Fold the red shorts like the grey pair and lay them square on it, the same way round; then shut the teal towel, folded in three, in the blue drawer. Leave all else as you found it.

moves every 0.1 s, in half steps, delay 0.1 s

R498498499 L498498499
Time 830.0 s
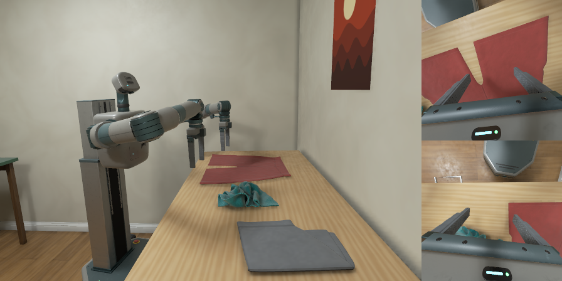C511 R480590559500600500527500596128e440533485 L519598673500600500527500596128e479543747

R492498493
R485496487500500497500
R471494470500498494500
R452490451499496492500
R438486434498496490500
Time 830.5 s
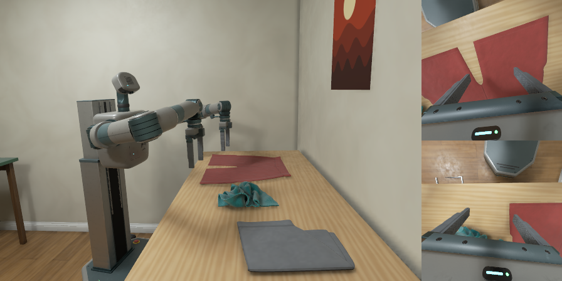C511 R478590557501600500527500596128e438533483 L519598673500600500527500596128e479543747

R429484426496496489500
R425484422496496489500
R425484422498496487500e396500437
R423484421498496487500e384504435 L497498500
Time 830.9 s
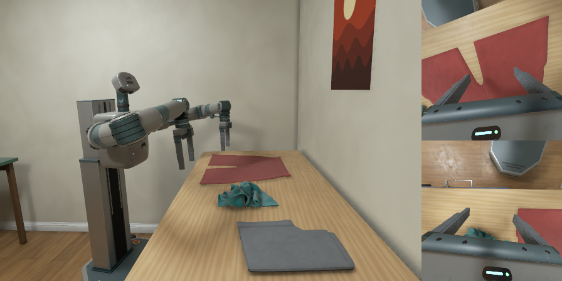C511 R467587546508600498524500597128e424534472 L519598673500600500527500596128e479543747

R425484422496496489500e384504442
R423486421496496489500
R425484422496496489500
R425486425496496489500
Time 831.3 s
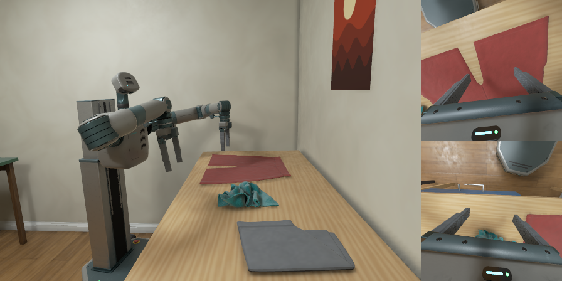C511 R454585532516599497522499598128e404534461 L519598673500600500527500596128e479543747

R428484428496496489500
R440488441497496492500
R457490455498498493500
R472494474
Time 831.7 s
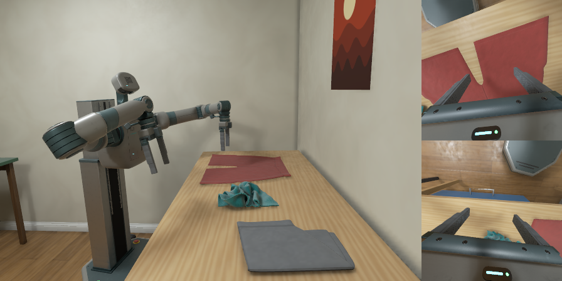C511 R442583520523597496519500598128e381538455 L519597673500600500527500596128e479543747

hold
hold
hold
hold
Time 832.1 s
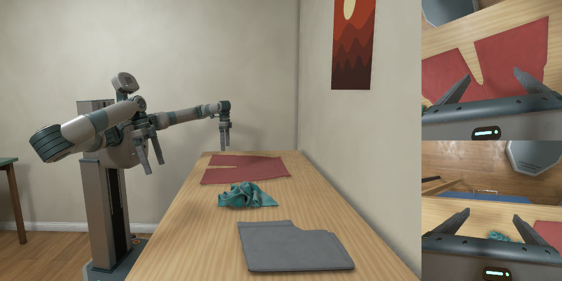C511 R439582516524597496519500598128e374540454 L519598673500600500527500596128e479543746

hold
hold
R497496500
hold
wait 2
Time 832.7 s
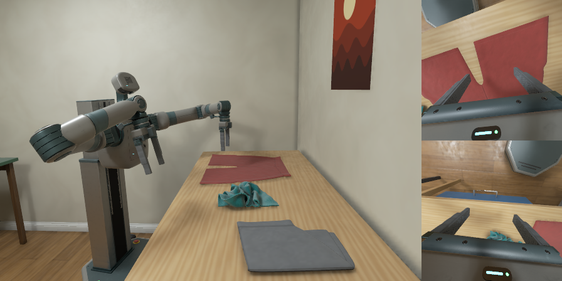C511 R439582516524597496519500598128e374540454 L519598673500600500527500596128e479543746

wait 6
R503498497
R509498492
R521496484
R535492475500500497500
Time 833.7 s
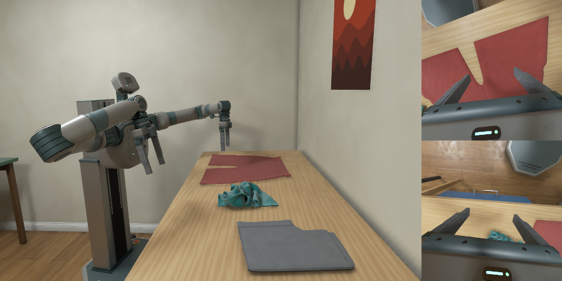C511 R440582516524597496519500598128e374540454 L519598673500600500527500596128e479543746

R550490464498502496500e507498501
R563488454
R574486445497504495500
R583484440498504493500
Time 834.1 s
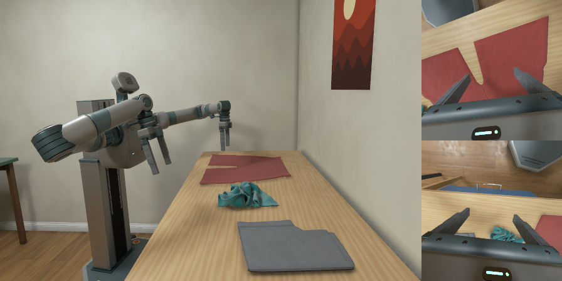C511 R449580509525597495519500598128e375540454 L519597673500600500527500596128e479543746

R587482435498504493500
R589482436498504493500
R589482436498504493500
R589482436498504493500
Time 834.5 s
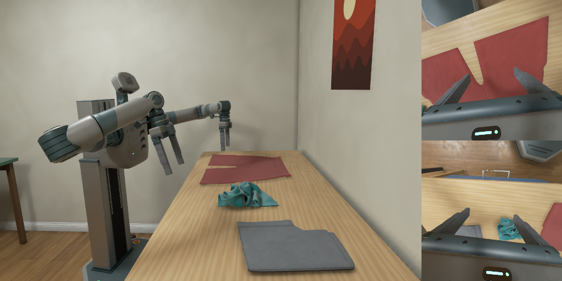C511 R464578498528596494522500598128e380540454 L519598673500600500527500596128e479543746

R590482435497504492500e539494507
R589482434497504492500e540494508
R587482435497504492500e543488511
R587482435498504493500e548492512
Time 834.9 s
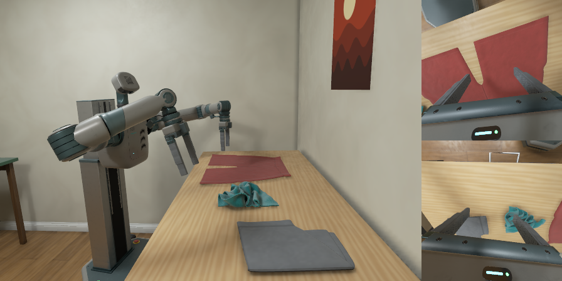C511 R479575487531595493524500597128e386540455 L519598673500600500527500596128e479543747

R589482436498504493500
R590482435498504493500
R590482435497504492500
R589482436497504492500
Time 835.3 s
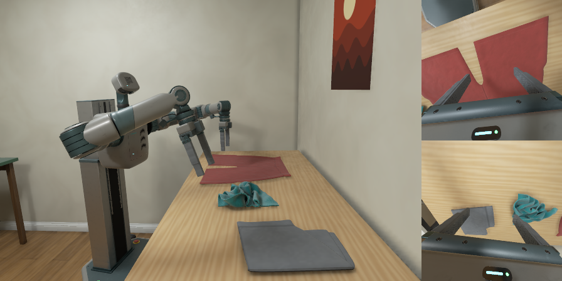C511 R495573476533594492526499597128e394539458 L519598673500600500527500596128e479543747

R589482436495506493500
R589482436497506495500
R590480438498504493500
R589482436497504492500
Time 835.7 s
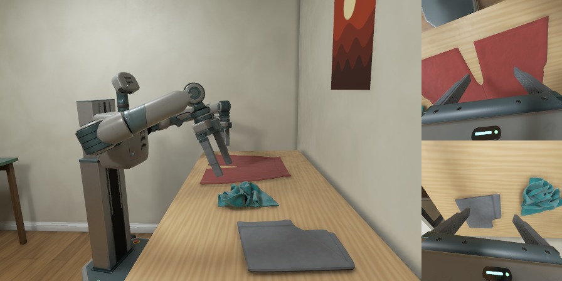C511 R510570465535593490529500596128e405537461 L519598673500600500527500596128e479543747

R583482440497504492500
R577482444
R566484454497504495500
R555486463
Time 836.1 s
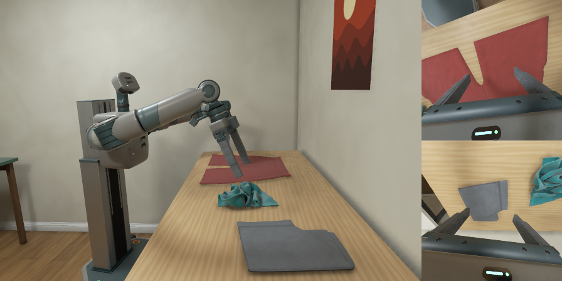C511 R524568454538592488530499595128e417535467 L519598673500600500527500596128e479543747

R538490474497502495500
R524492484
R511494491
hold
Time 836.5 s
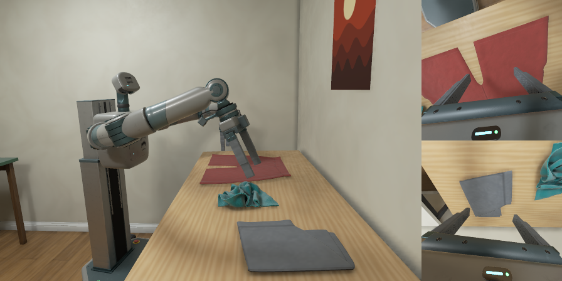C511 R531567450540591487531500595128e424534472 L519598673500600500527500596128e479543747

hold
hold
R497498503500502500460 L497498495500500500460
R496500505502502501460 L493496489500502500460
R492502509502504501460 L488494477500504500460
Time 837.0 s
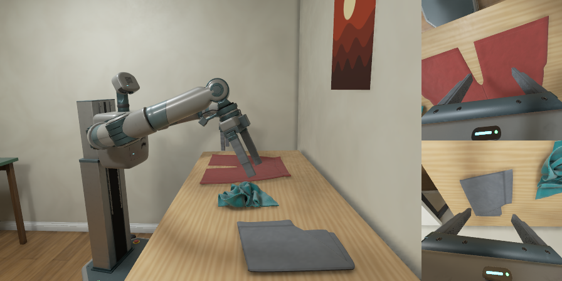C511 R531567450540591487532500595104e425534472 L519597672500600500527500596101e479543747

R490504512503506503460 L485490466500508500460
R487506518503510503465 L478488452500510500468
R483508523505512504500 L471486438500512500500
R482510530505514507500 L464484425500516500500
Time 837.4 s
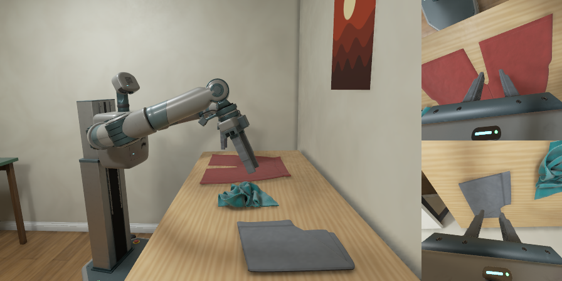C511 R530568452538591486536499593044e424534472 L516596666500600500531500595044e481542743

R480512533506516508500 L458482414500518500500
R477514536506516508500 L452480409498520499500e542478433
R476516537506516508500 L448480408498520499500
R475516539506518508500 L443482407500520500500
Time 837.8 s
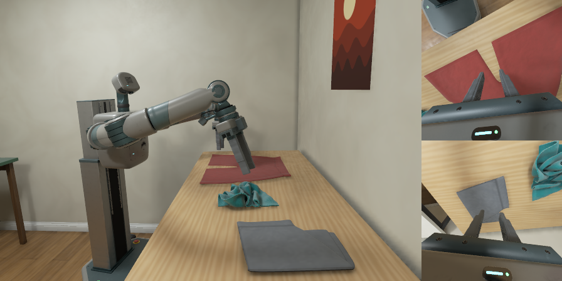C511 R527570457533593486544498590044e424534471 L510593652500600500541500591044e488540734

R475514539508518507500 L442482408500520500500
R476514537509518508500 L442484408499520502500
R476514537509518508500 L441484412499520502500
R476514540508518509500 L438486413499520502500
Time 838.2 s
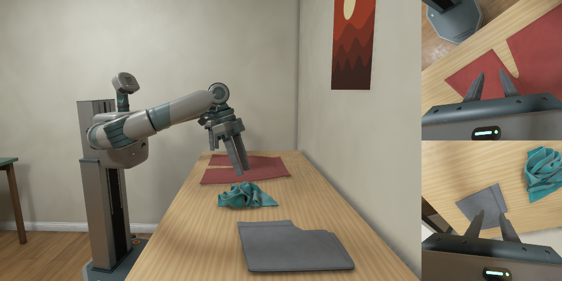C511 R523573463527595487554496584044e423535471 L500591636500600500552499586044e494536721

R476514540506518508500 L438488415500520500500
R476514540506518508500 L437490417500520500500e526478411
R476514540506518508500 L436492418499520502500
R476514540508518509500 L434494420497520500500
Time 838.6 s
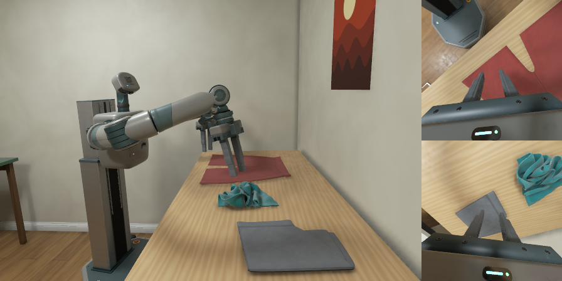C511 R519576470522597488563496578044e423536471 L490589621500600501561499579044e500532706

R476514540508518509500 L434494420497520500500
R476514540508518507500 L432494423498520499500
R476514540506518508500e505500504 L428496425500518500500
R476514540506518508500 L422496428500518500500
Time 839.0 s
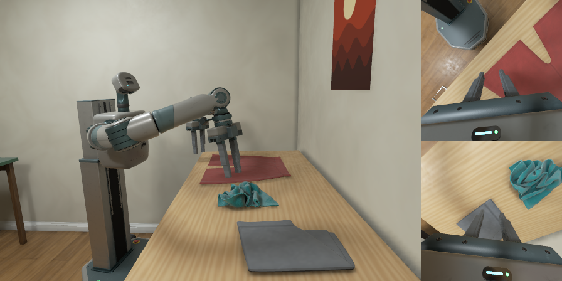C511 R515579476516598490571496570044e424537471 L479588607501600500570499571044e502529690

R476514540508518509500 L421496429499518502500
R478514541508518507500 L418496433499520502500
R478514541508518507500 L415496433499520502500
R478512541506518508500 L411496434499520502500
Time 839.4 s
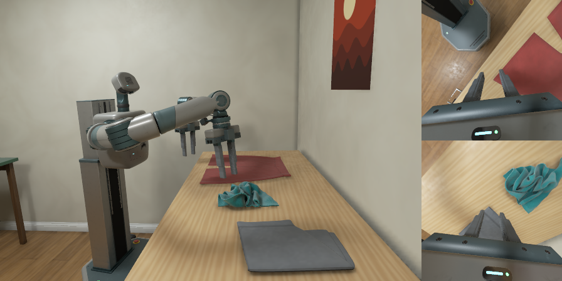C511 R512582483510599493578496562044e424537471 L465588595500600500578499563044e503526672

R476512540508518509500 L410496436500518500500
R478514541508518509500 L409498440500518500500
R478514541506516508500 L411498444500518500500
R479512537508516507500 L417498450499516502500
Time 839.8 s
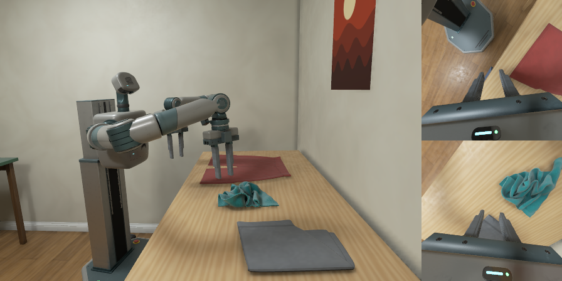C511 R508584489505600496585498553044e425538471 L450587583501600501584499554044e500524653

R483508533506514505500 L426498457499514502500
R485506527505512504500 L438498465499512502500
R488506524503508505500 L448498474497510500500
R491504516502506504500 L463498482
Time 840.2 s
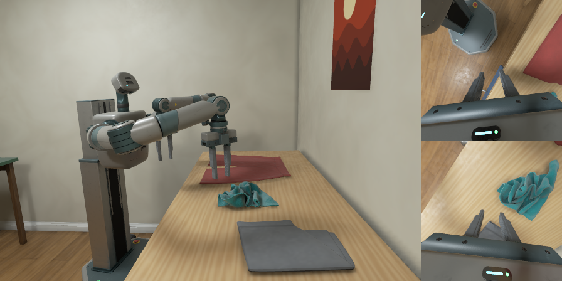C511 R505586494502600499589499546044e425540471 L438587576500600501588499547044e495522639

R494502513 L475498489500504500500
L488498495500502500500
hold
hold
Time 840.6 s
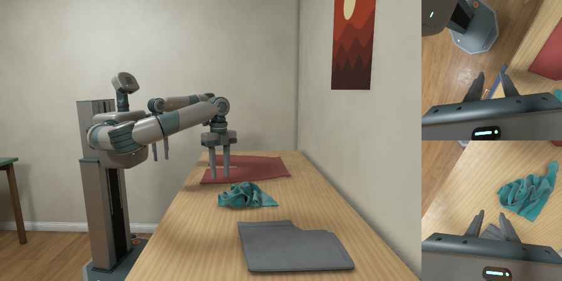C511 R505587496500600500590500544044e426540472 L434587573500600500590499545044e492521634

hold
hold
hold
L497498503
L496498505
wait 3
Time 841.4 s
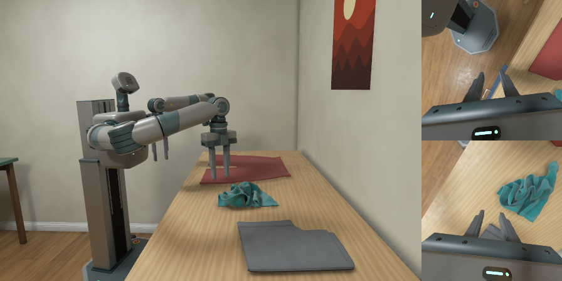C511 R505587496500600500590500544044e426540472 L434587574500600500590500544044e493521634

hold
B501497505
B503492514
B506487524
B509481534
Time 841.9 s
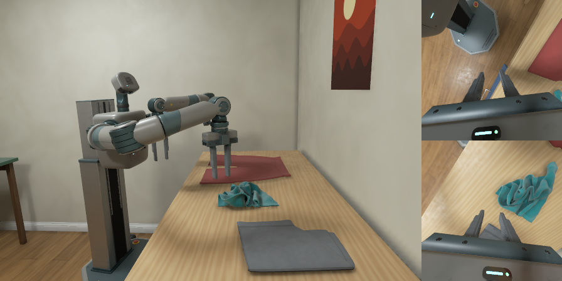C511 R507587497500600500589500546044e428540471 L434587574500600500589500546044e492521635

B512476543
L500498503 B514471552
B516468559
B518464566
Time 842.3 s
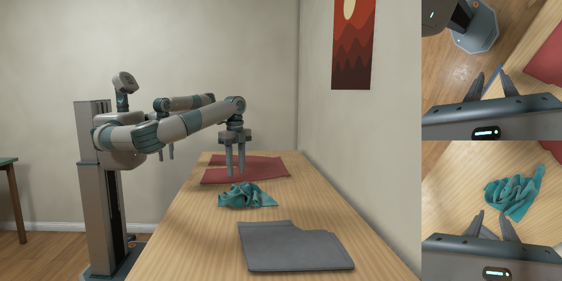C511 R523587504500600500583500556044e448540470 L442587572500600500583500556044e492521639

B520461572
B522459577
B523457581
B524456583
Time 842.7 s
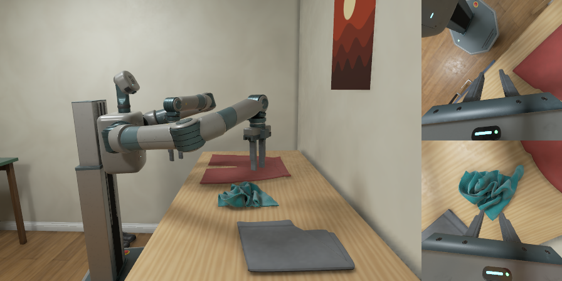C511 R548587522500600500569500572044e482540473 L455587571500600500569500572044e490521648

B524455584
R496496502 B524456583
B523456581
B522458578
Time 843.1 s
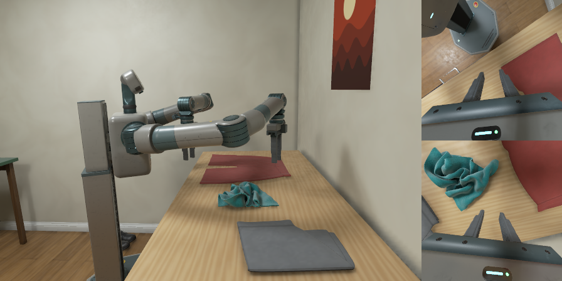C511 R573587549500600500550500587044e521540485 L471587574500600500550500587044e486521657

B520460574
B519463569
B517466562
B515471555
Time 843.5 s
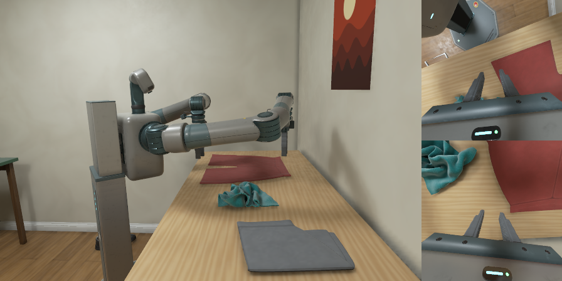C511 R589587577500600500530500595044e552540503 L483587580500600500530500596044e480521664

B512475547
B510480538
B507484528
B504490518
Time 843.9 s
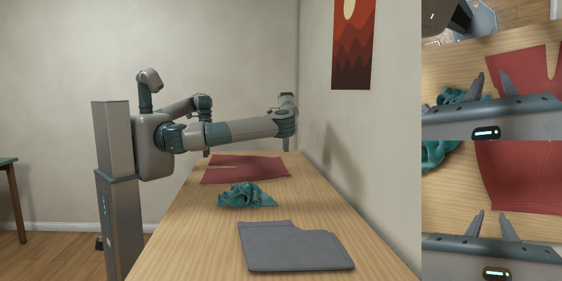C511 R595587598500600500516500599044e569540519 L491587585500600500516500599044e476521668

hold
hold
hold
hold
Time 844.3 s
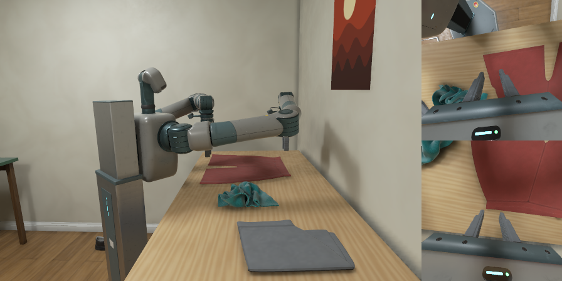C511 R596587602500600500513500599044e573540523 L492587586500600500513500599044e475521668

hold
hold
hold
hold
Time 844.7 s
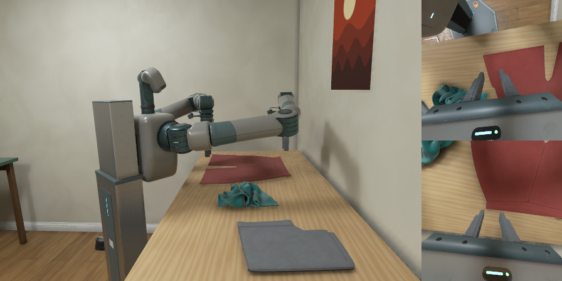C511 R596587602500600500513500599044e573540523 L492587586500600500513500599044e475521668

R497512500 L497514500
R499532502 L497532500
R499558502 L497558500
R499576504 L499576502
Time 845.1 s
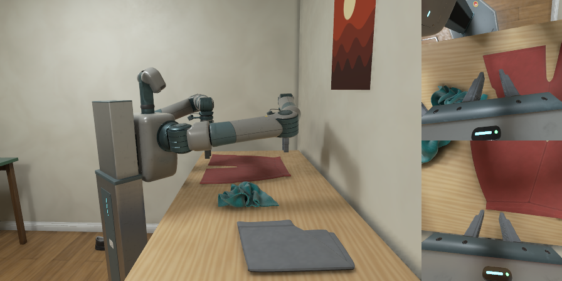C511 R596590602500600500513500599044e573541522 L492590586500600500513500599044e475523668

R499586504 L499588502
R496590505500498500500 L499590502500498500500
R497590503 L497592500
R497586503 L497590500
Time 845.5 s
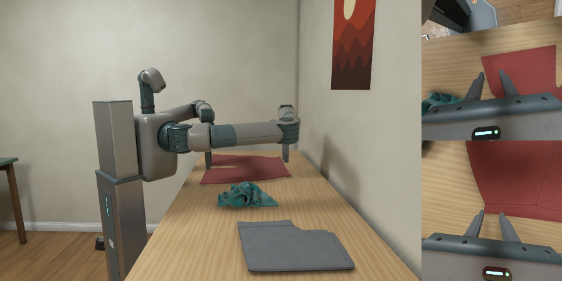C511 R596605603500600500512500599044e574548522 L493605586500600501512500599044e477531669

R497574503 L497576500498500499500
R497558503 L497558500
R496534502 L497532500
L497514500
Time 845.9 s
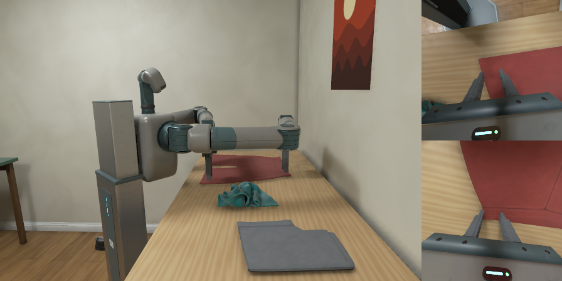C511 R596618603500600499512501599044e574555522 L493618586500600500512500599044e479541669

hold
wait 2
R499498502 L497500500
R499502502 L497502500
R497504500 L497504500
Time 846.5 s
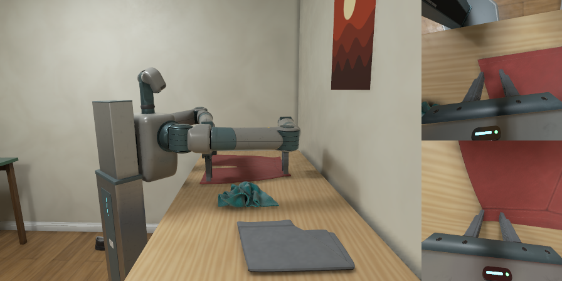C511 R596619603500600500512500599044e574556521 L493619586500600500512500599044e479542669

R498506499 L497504500
R498506499 L497504500
R497506500 L497504500
R497506500 L497504500
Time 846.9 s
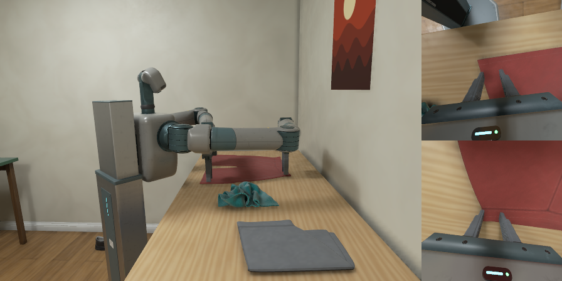C511 R596620603500600500512500599044e574556521 L493620586500600500512500599044e479543669

R497506500 L497504500
R497506500 L497504500
R497506500 L497504500
R497506500 L498504499
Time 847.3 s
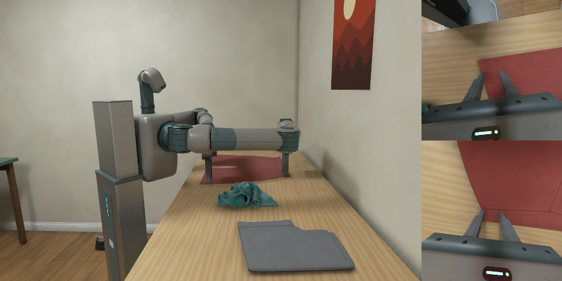C511 R596622603500600500512500599044e573557521 L492621586500600500512500599044e479544669

R497506500 L498506499
R497506500
R497506500 L499506502
L499504502
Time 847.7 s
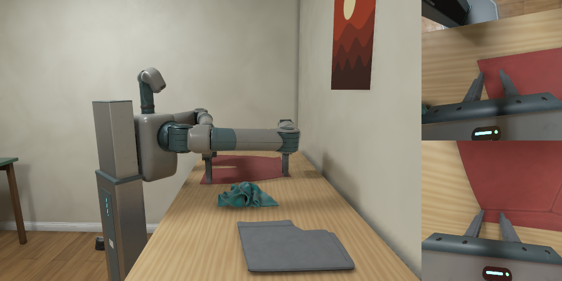C511 R596623603500600500512500599044e573557521 L492622586500600500512500599044e479544669

L499506502
hold
hold
L497502500
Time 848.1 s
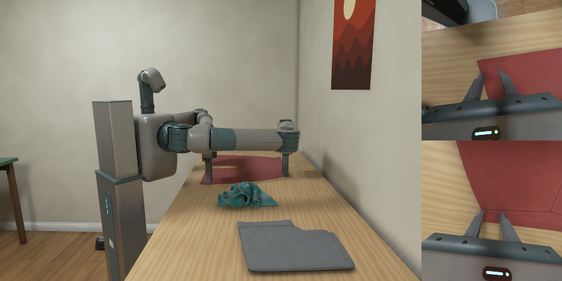C511 R596623603500600500512500599044e573558521 L492623586500600500512500599044e479545669

hold
hold
R497504500
hold
hold
L497504500
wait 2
R497504500500500500490 L497504500500500500490
R497504500500500500490 L497504500500500500490
R497504497500500500490 L497502500500500500490
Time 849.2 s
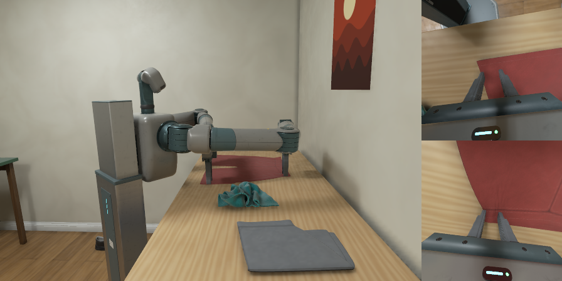C511 R596623603500600500512500599035e573558521 L493623586500600500512500599035e479545669

R497504497500500500490 L497504500499500502490
R497504497500500500490 L497504500499500502490
R498506499500500500490 L497504500500500500490
R498506499499500502492 L497502500500500500490
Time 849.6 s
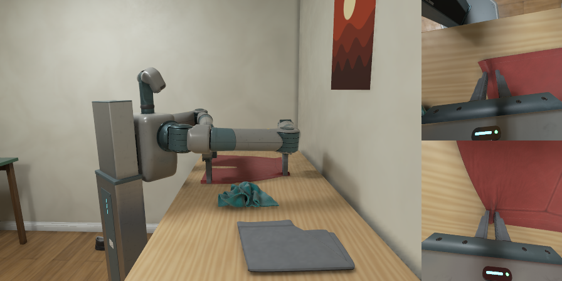C511 R596623603500600501512499599016e573558521 L493623586500600500512500599016e479545669

R498504499499500502492 L497504500500500500492
L497504500500500500493
R498506499498500499500
hold
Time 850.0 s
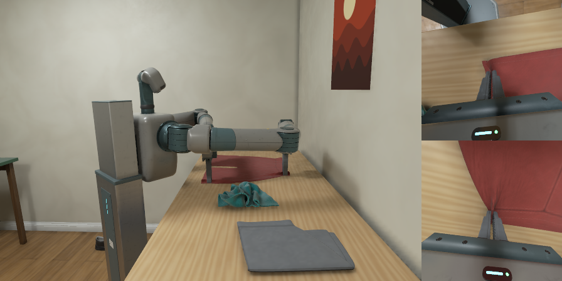C511 R596623603499600500512500599007e573558521 L493623586500600500512500599005e479545669

R498504499
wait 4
R498506499 L497502500
hold
R498504499 L497504500
hold
hold
hold
R498506499
hold
R498504499
hold
hold
R498506499
hold
R498504499
hold
hold
R498506499
hold
R498504499
hold
hold
R498506499
hold
R498504499
hold
hold
R498506499
hold
R498504499
hold
hold
R498506499
hold
hold
R498504499
hold
hold
R498506499
hold
R498504499
hold
hold
R498506499
hold
hold
R498504499
hold
hold
R498502499 L497500503
R500500500 L498496506
R499496502 L498488509
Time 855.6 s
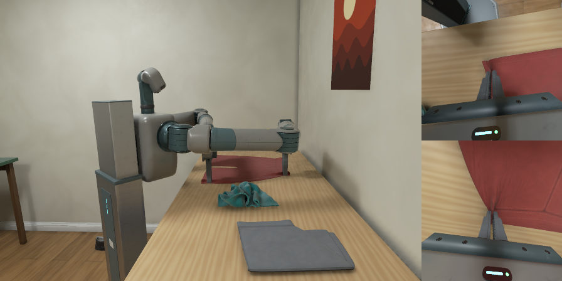C511 R596623603500600500512500599007e573558521 L493623586500600500512500599005e479545669

R499490504 L498478511499500502495
R499482507 L500468516
R499476510 L502458523
R498470514 L502450528
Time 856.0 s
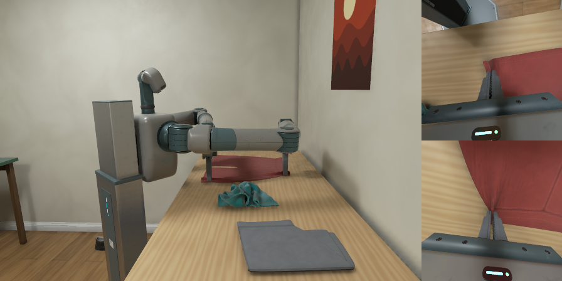C511 R597622604500600500512500599007e573557522 L493620588500600500512500599002e478543671

R498468517 L501444533
R502466520 L502442538
R503468521 L503442542
R502468523 L503444545
